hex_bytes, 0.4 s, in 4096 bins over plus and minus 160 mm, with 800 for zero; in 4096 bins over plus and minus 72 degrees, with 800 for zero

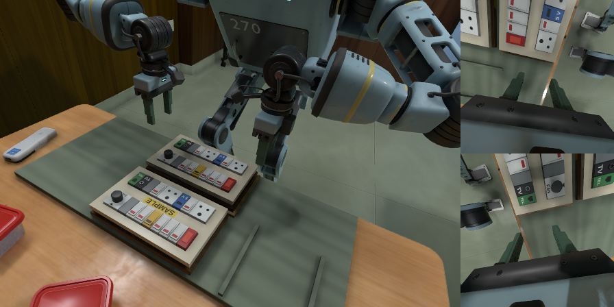R -162 377 623, 0 100 0, -46 0 -89, 60. L 119 375 481, 0 100 0, 47 0 88, 52. Base. Camera 519, 6 62 78, 100 -9 0

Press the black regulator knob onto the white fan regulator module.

79C7B47F280080080073A800800800800800800878800800800
